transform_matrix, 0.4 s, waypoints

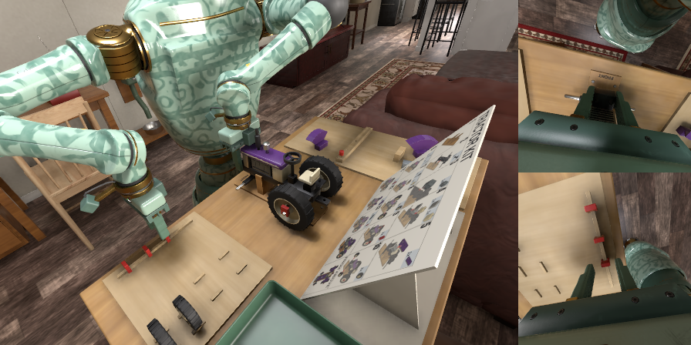R 360 -355 60, 1 0 -100, -99 -16 -1, 38. L 315 -72 72, 0 0 -100, -17 98 0, 36. Base. Camera 829 -388 498, -65 45 -61, 63 77 -9
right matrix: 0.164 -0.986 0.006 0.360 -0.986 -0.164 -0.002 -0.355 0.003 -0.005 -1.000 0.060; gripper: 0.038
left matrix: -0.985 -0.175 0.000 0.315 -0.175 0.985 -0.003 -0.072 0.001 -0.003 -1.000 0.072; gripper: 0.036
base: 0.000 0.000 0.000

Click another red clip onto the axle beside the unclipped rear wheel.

right matrix: 0.163 -0.987 0.007 0.360 -0.987 -0.163 -0.002 -0.356 0.003 -0.006 -1.000 0.031; gripper: 0.021
left matrix: -0.985 -0.174 0.000 0.316 -0.174 0.985 0.000 -0.072 0.000 0.000 -1.000 0.071; gripper: 0.025
